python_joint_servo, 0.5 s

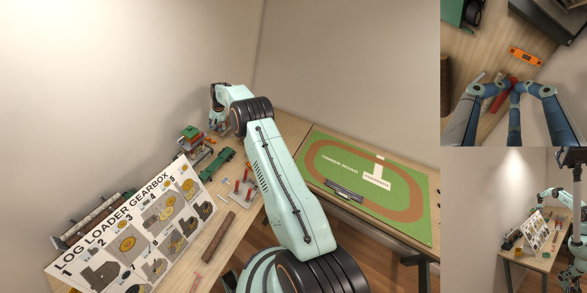R joints 12 60 47 4 59 -37, 688 -140 77, 14 1 -99, 91 39 13, 7, tips 0 -14 145, 7 7 143, -7 7 143. Torso joints 289. Base. Camera 41 174 719, 59 -31 -74, -46 -89 0
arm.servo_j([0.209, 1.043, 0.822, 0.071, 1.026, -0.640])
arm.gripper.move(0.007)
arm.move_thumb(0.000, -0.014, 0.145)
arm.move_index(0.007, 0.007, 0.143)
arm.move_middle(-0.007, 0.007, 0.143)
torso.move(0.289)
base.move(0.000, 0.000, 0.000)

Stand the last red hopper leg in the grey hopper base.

arm.servo_j([0.256, 0.937, 1.016, 0.195, 0.922, -0.673])
arm.gripper.move(0.000)
arm.move_thumb(0.000, -0.008, 0.142)
arm.move_index(0.002, 0.001, 0.139)
arm.move_middle(-0.002, 0.001, 0.139)
